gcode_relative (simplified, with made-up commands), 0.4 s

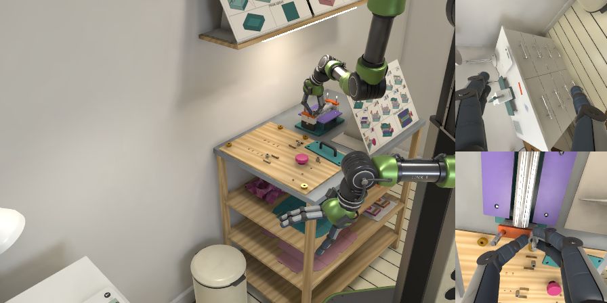R 149 -672 109, -4 0 -100, -79 61 3, 6, tips 0 -12 145, 12 11 146, -12 11 146. L 416 191 198, 76 -7 -65, -64 6 -76, 126, tips 0 75 145, 12 -74 147, -12 -74 147. Base. Camera 657 1027 996, -6 -85 -52, -99 10 -6

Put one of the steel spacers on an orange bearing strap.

T1 G91 G1 X0.8 Y4.0 Z27.6 A0.1 B0.0 C1.3 S17.9
T1 M100 (thumb) 0.0 -7.5 0.1
T1 M100 (index) 0.0 7.9 0.3
T1 M100 (middle) 0.0 8.0 0.3
T2 G91 G1 X0.1 Y-0.3 Z0.0
